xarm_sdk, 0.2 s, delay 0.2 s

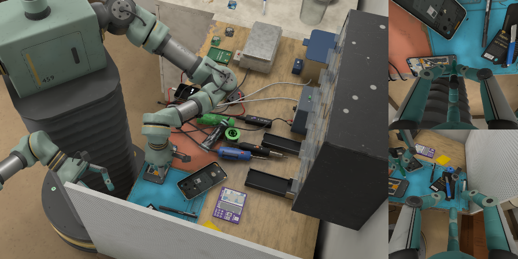R 411 -30 141, 71 50 -50, 49 -86 -15, 36, tips 0 -26 146, 23 13 147, -22 12 146. L 386 166 94, 0 0 -100, 93 -36 0, 7, tips 0 14 146, 10 -5 147, -8 -4 146. Base. Camera 1015 -79 1259, -50 29 -82, 48 87 1
right.set_servo_cartesian([410.8, -29.8, 141.4, -163.5, -58.4, 15.8])
right.set_gripper_position(212)
right.move_thumb(0.0, -25.9, 146.5)
right.move_index(22.8, 13.1, 146.8)
right.move_middle(-21.7, 12.5, 146.2)
left.set_servo_cartesian([386.5, 165.7, 93.9, 179.9, 0.2, 69.1])
left.set_gripper_position(39)
left.move_thumb(0.0, 14.0, 146.0)
left.move_index(9.8, -4.7, 146.7)
left.move_middle(-8.3, -3.6, 146.0)
base.move(0.0, 0.0, 0.0)

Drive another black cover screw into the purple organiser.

right.set_servo_cartesian([411.2, -30.0, 141.2, -163.5, -58.4, 15.8])
right.set_gripper_position(214)
right.move_thumb(0.0, -25.4, 146.1)
right.move_index(22.3, 13.2, 146.2)
right.move_middle(-21.9, 12.5, 146.2)
left.set_servo_cartesian([386.9, 165.9, 92.3, 180.0, 0.2, 69.1])
left.set_gripper_position(205)
left.move_thumb(0.0, -19.0, 122.1)
left.move_index(-21.4, 18.3, 117.4)
left.move_middle(20.8, 19.6, 116.9)
base.move(-0.1, 0.1, 0.0)
